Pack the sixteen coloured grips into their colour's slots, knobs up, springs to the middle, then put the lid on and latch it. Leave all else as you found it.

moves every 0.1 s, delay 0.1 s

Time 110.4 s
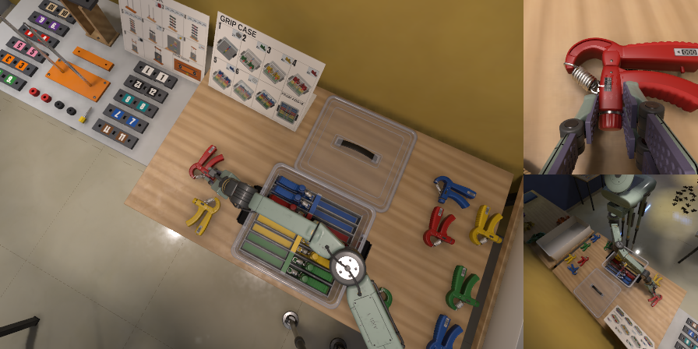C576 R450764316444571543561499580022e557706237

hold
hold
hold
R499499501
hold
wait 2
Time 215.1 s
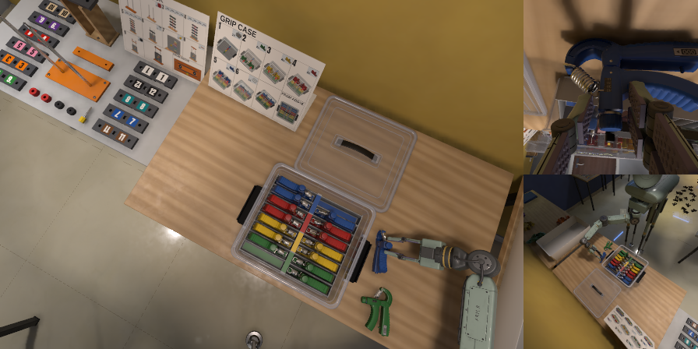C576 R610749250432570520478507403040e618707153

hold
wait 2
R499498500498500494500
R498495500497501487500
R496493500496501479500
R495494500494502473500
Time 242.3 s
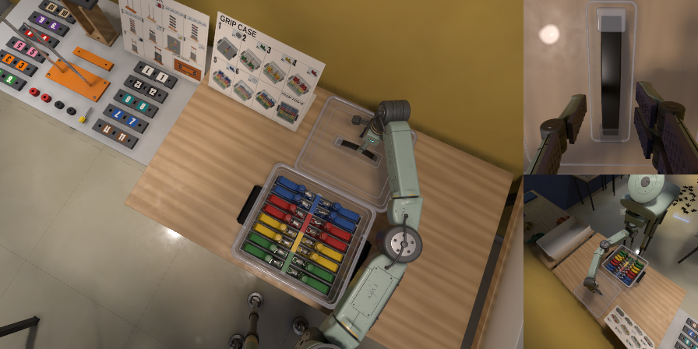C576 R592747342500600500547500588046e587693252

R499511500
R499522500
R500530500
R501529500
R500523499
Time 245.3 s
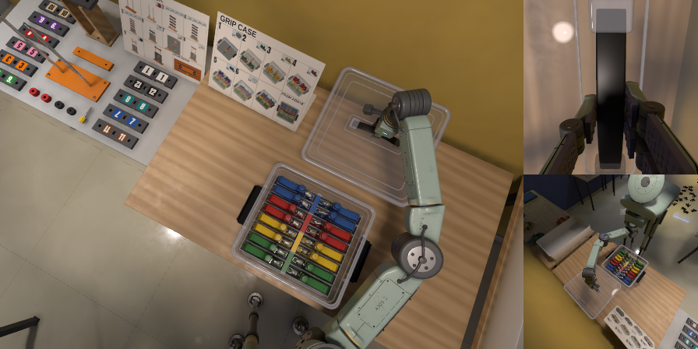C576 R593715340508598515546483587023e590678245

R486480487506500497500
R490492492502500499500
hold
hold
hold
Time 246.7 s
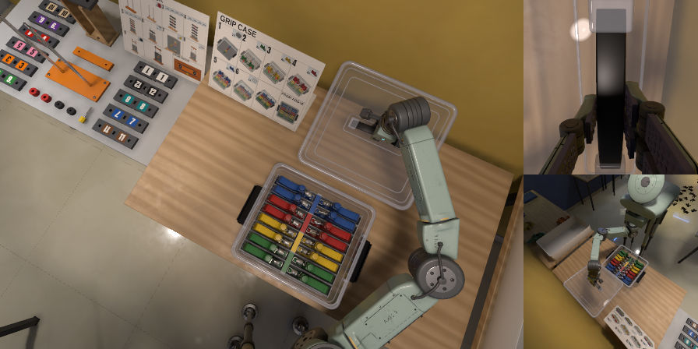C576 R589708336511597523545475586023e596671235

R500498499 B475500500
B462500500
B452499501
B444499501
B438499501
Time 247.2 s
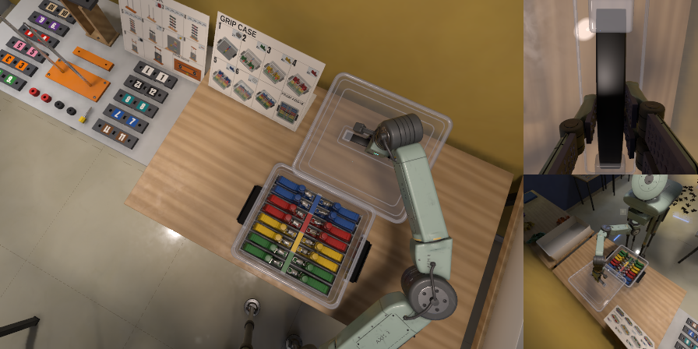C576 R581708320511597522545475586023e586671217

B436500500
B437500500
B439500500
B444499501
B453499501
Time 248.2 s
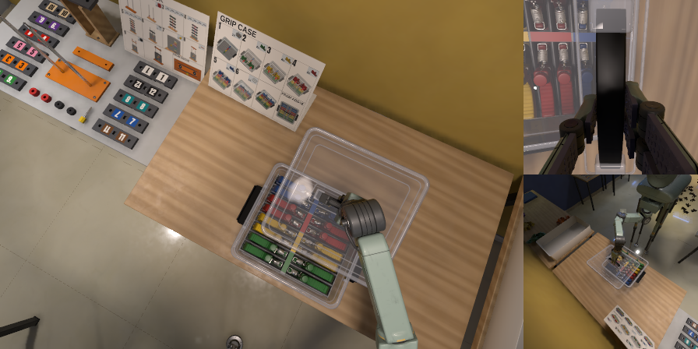C576 R558707278511597523544474586023e566671178

hold
hold
hold
hold
R491504493499500502500
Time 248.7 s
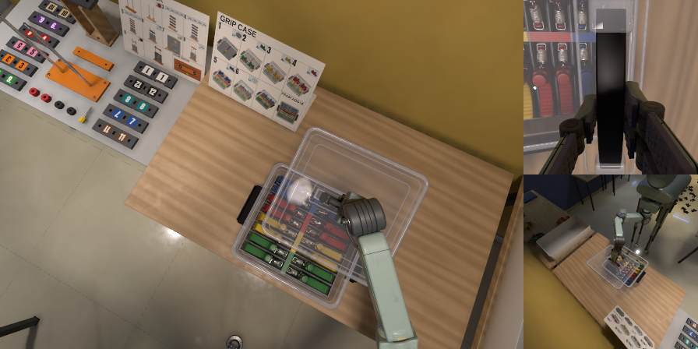C576 R558708278511597523544475586023e566671178

R481509486497500503500
R472518480494500504500
R465524476492500505500
R460527475490500506500
R461524477489500505500
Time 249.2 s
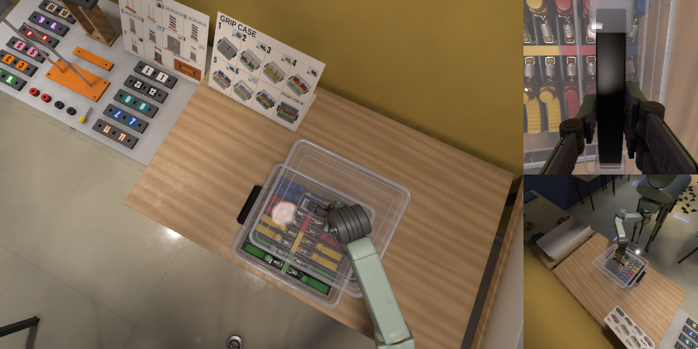C576 R545717269505599514546486587023e569674176

R470521483490499503500
R480518488492499502500
R490510494495500502500
hold
R500499500500500500500
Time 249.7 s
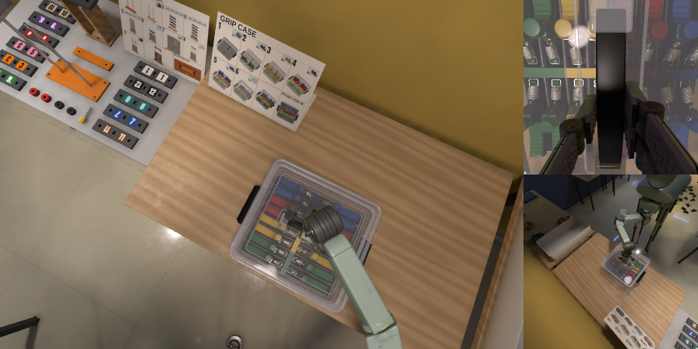C576 R533726262500600500546500589023e568678180

hold
hold
hold
R501499501
hold
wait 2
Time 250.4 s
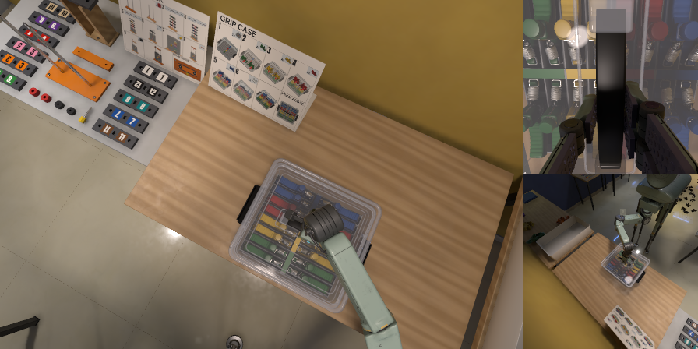C576 R534726263500600500546500589023e568678180

R500500500
R500502500
R499504500
R500505500
R500505500
R500504500
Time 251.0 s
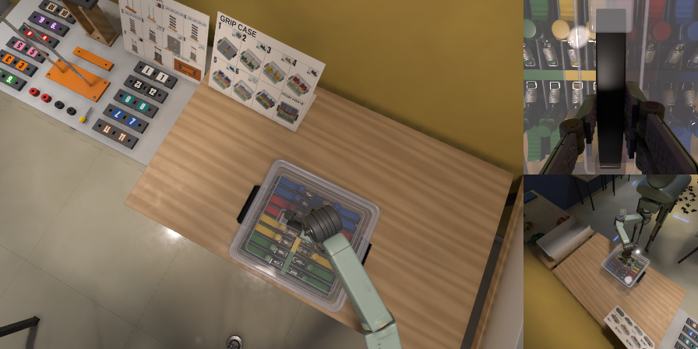C576 R534729263500600500546500589023e568679180

R499504500
R500505499
R500505499
R500504500
R499504500
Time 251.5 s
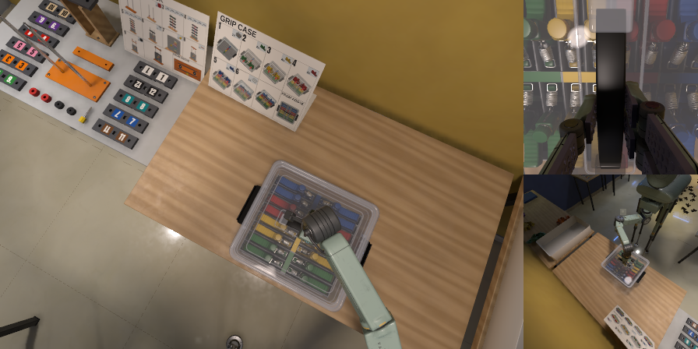C576 R534732263500600500546500589023e569680180

R500504500
R500503500
R500501500
hold
R500500500
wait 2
R500501500500500500523
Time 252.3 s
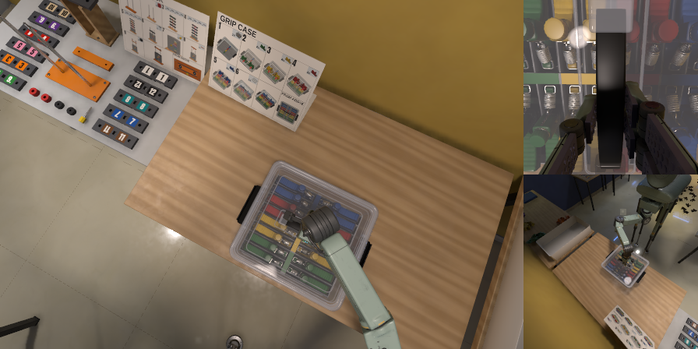C576 R534733263500600500546500589023e569681180

hold
hold
hold
hold
hold
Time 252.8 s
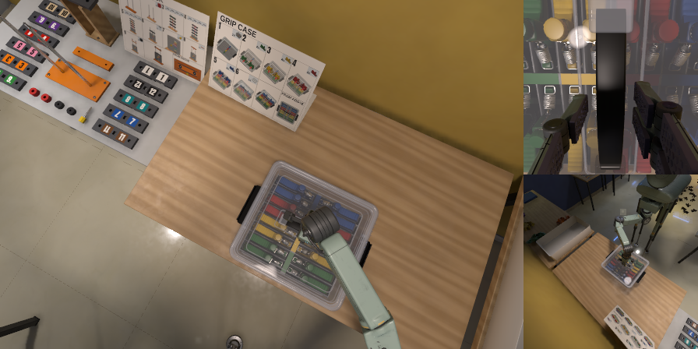C576 R534733263500600500546500589046e569681180

hold
hold
R500489500
R503478498
R516473490500500501500
R532478481500500502460
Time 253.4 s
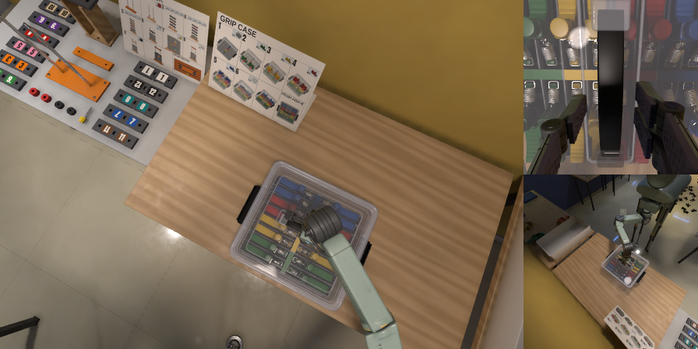C576 R536726261500600500546500589046e569678178

R545487474500500504460
R550496470500500506460
R551501468500500508461
R550504468501500509500
R549508467502500511500
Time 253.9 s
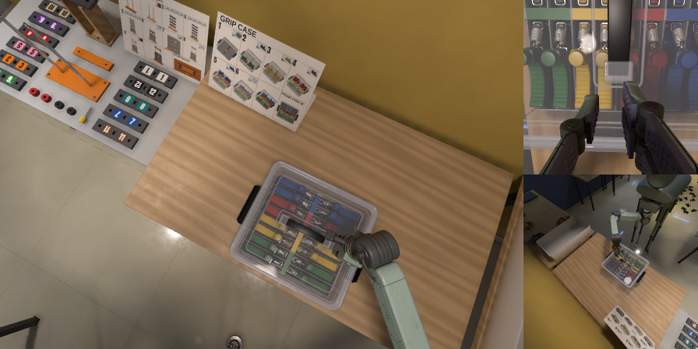C576 R562723245488599502546504589013e584681157

R547512466503500512500
R543518466505501514500
R539523465508501517500
R532530466511501520500
R524536468513501522500
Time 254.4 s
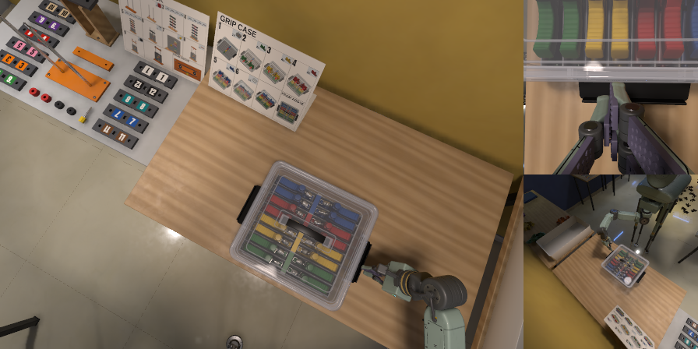C576 R584734227460591515545506589000e594700132

R513540474515501523500
R505541480515502522500
R499533489512502517500
R496524495508501512500
R496512499504500506500
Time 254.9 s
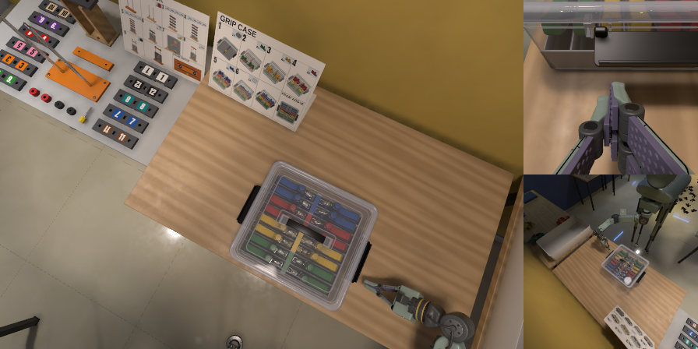C576 R587752218433566535547501588000e591728116

hold
R500500500
hold
R499501501500500500500
R493505504
R487509507
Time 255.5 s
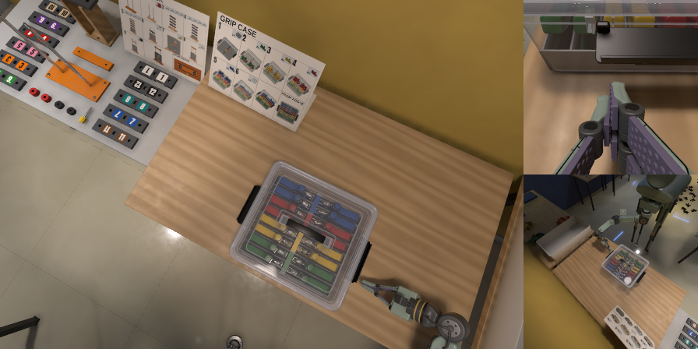C576 R586754218432564536547500588000e591730116

R483510509
R483508509
R487505507
R494501504
R500495500
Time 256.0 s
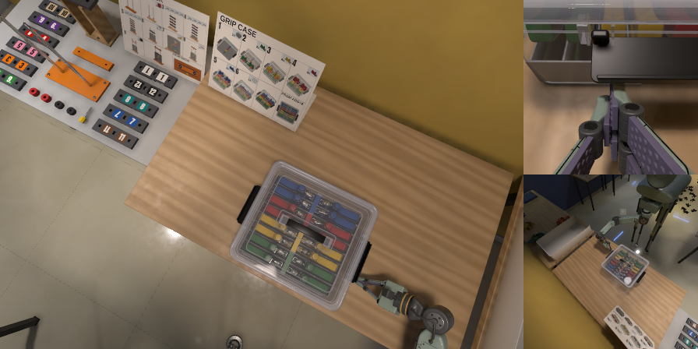C576 R579758222432564535546500589000e590733117

R503489498
R505485497
R505483497
R503483498
R502484499
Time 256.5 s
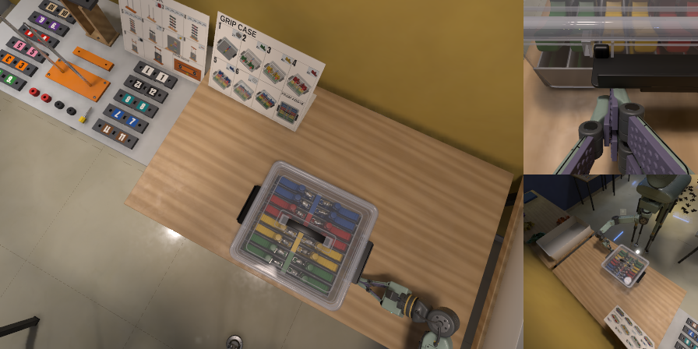C576 R581751221432564536547500588000e591729117

R500484500
R499485501
R497486502
R495489502
R494491503
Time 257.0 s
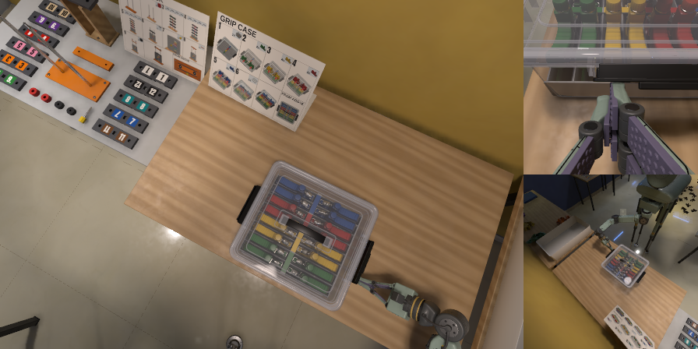C576 R580743221432564535547500589000e592725117

R494493503
R496496502
R499499501
hold
hold
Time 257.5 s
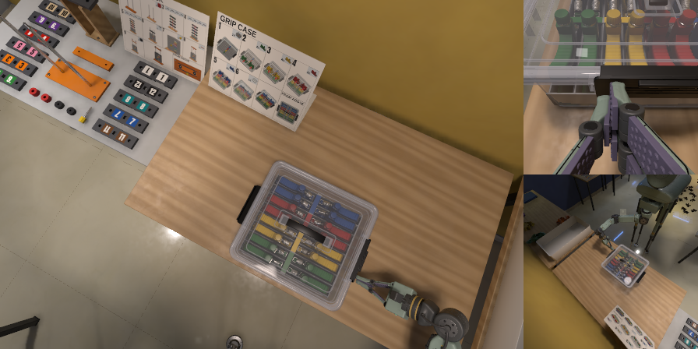C576 R578741222432564535547500589000e592725118

R506490497
R507479496500499499500
R490471504497498496500
R467470516494496493500
R451473524491495489500e504457533
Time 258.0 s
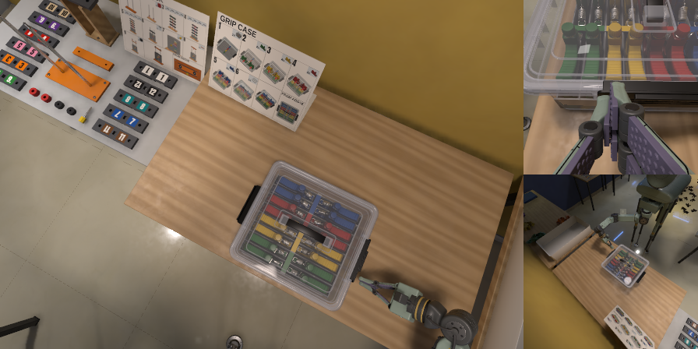C576 R573730225435569531544502590000e594716122

R446479525489495488500
R445484525489496487500
R445486526489496487500
R443489527490496486500
R443491527491496485500
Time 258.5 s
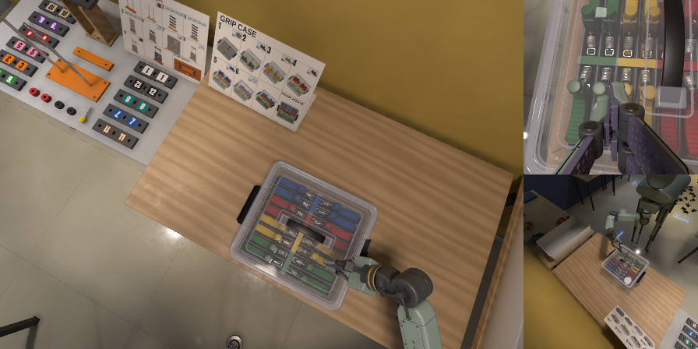C576 R544721238452587510538510592000e590693147

R442493526492496485500
R443495525493497484500
R444499524494497483500
R442501525495497482500
R443505524497497481500
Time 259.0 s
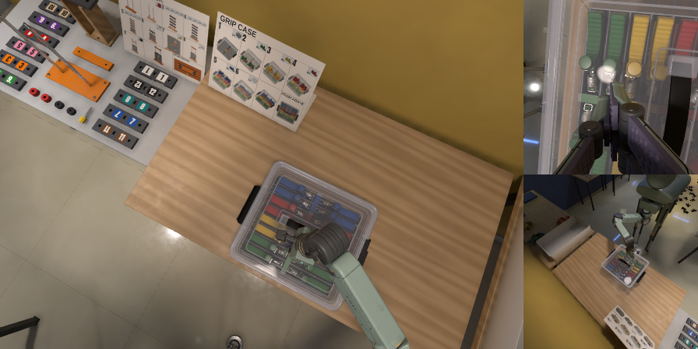C576 R513720252481598494535512593000e568676178

R442507524498497480500
R444511523500497478500
R444515523501496476500
R447519523503496475500
R450523523505496474500
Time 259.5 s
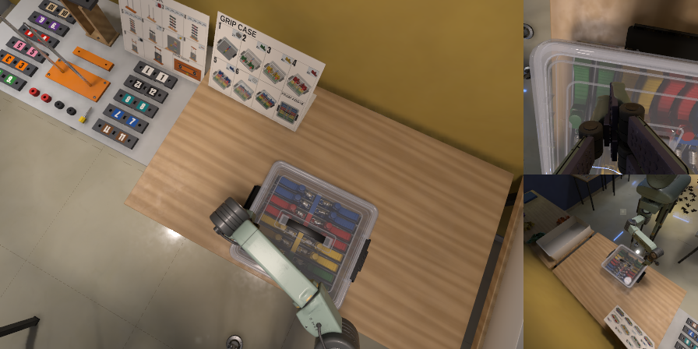C576 R483726264522597493532499595000e530671201

R453530522507496472500
R460536522509496471500
R471544523511496471500
R484547522511496473500
R497539516509496481500
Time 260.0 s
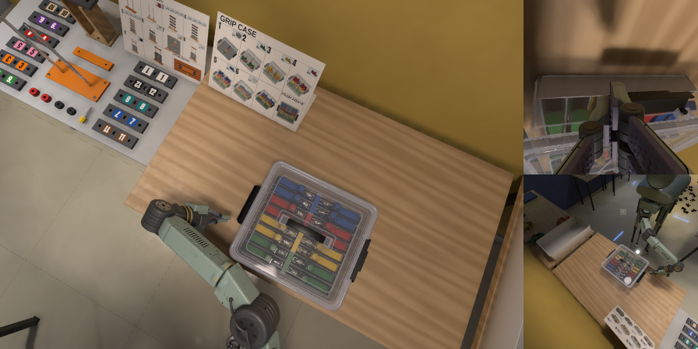C576 R465745276567574509518471594000e488686209

R505529511506497488500
R507516506504498494500
hold
hold
hold
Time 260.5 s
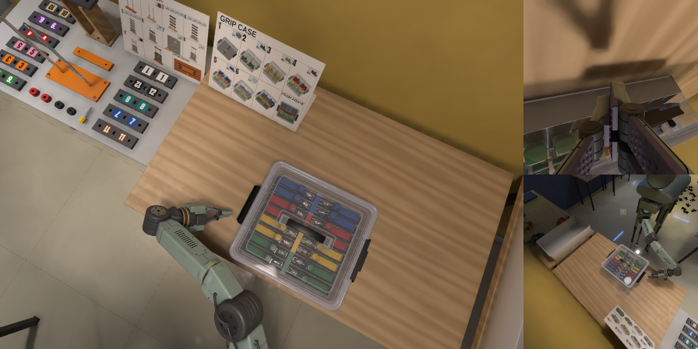C576 R466753279575565516512464592000e484692209

hold
hold
R500501500
hold
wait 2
R507505496
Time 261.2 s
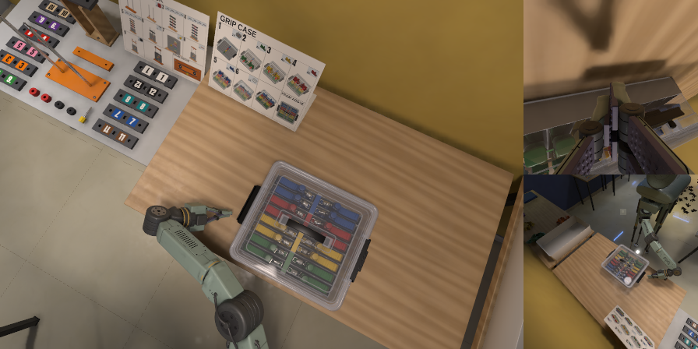C576 R466753279574565516512464593000e484692209

R514509493
R519509491499501500500
R517507491
R512504494
R507501497500500500500
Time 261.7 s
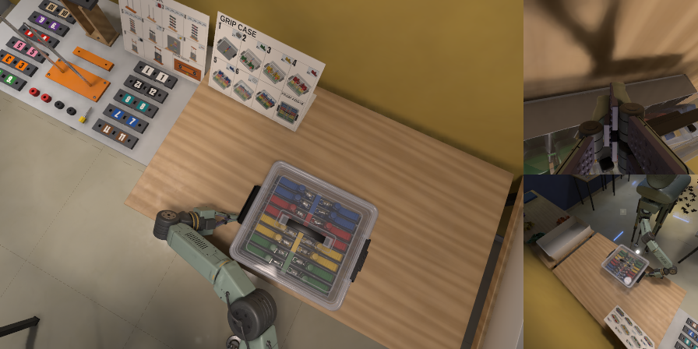C576 R473757275575565515512465593000e492690210

R501495500
R496490501
R494486502
R495483503
R497482502
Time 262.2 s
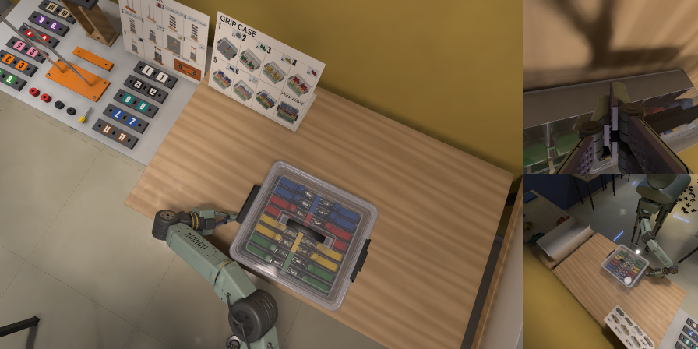C576 R472752276574565515512465593000e492687210

R498484501
R499485500
R501485499
R504486498
R505489498
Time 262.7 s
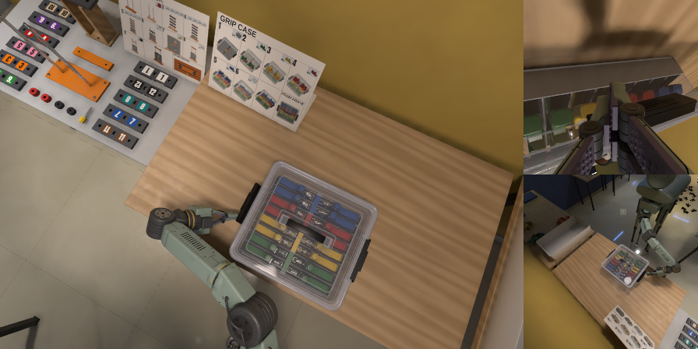C576 R472744275574565515512464593000e493683209

R506491498
R506493497
R504496497
R502499499
hold
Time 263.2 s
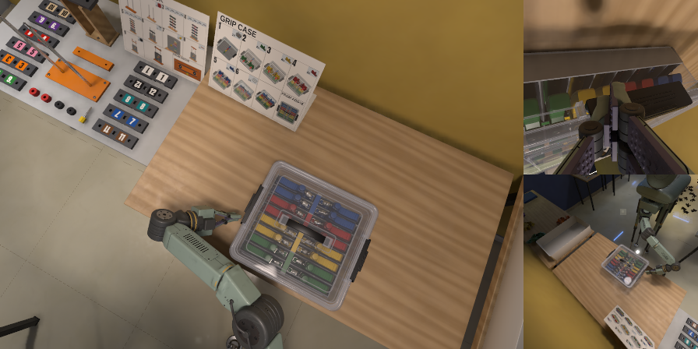C576 R475741274574565515512464593000e496680208

hold
R492489504
R486476507500500500540
R488463506500500500540
R496456502500500500540
R499457500500500500540
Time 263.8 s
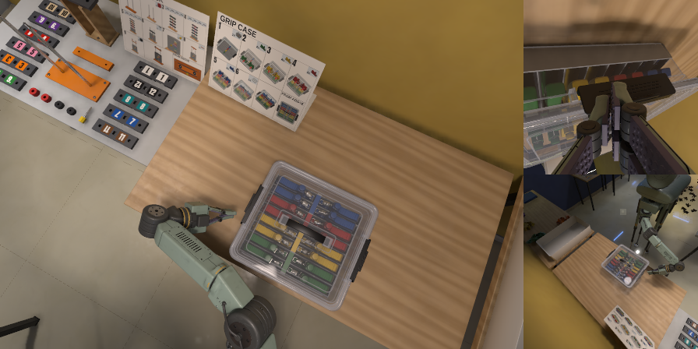C576 R471732276574565515513465593004e491678207

R500465500500500500540
R500480501500500500540
R501493500500500500540
R500500500500500499532
hold
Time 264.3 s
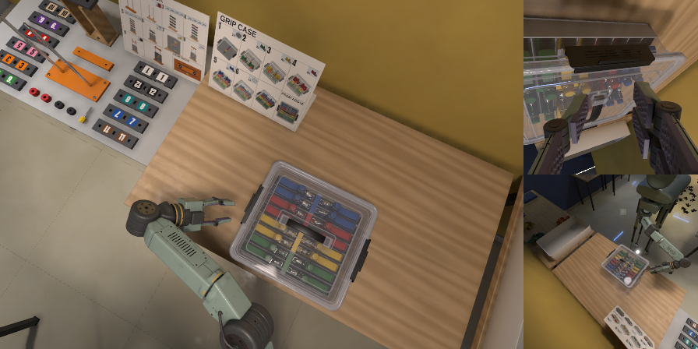C576 R471717276574566515513465593051e490672205

hold
hold
hold
hold
hold
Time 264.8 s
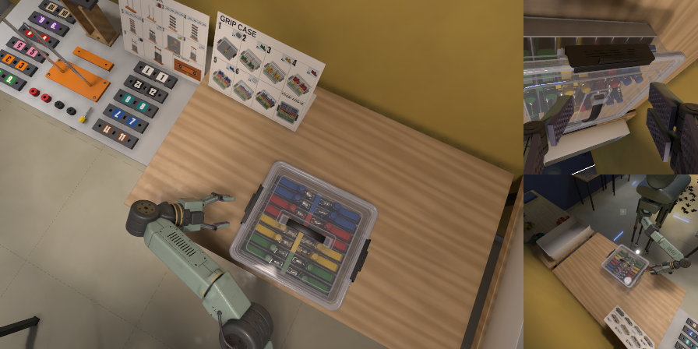C576 R471717276575565515512465593070e490672205

hold
hold
hold
hold
hold
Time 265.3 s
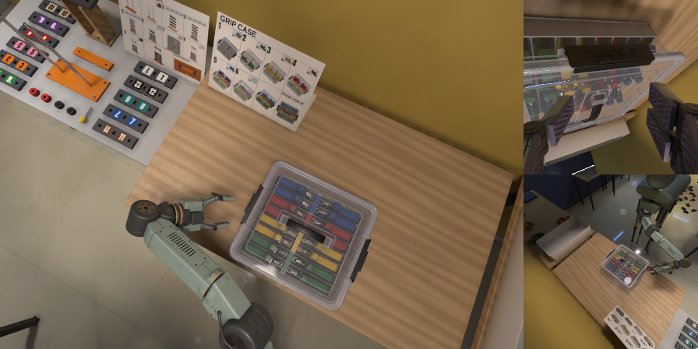C576 R471717276575565515512465593070e490672205

done
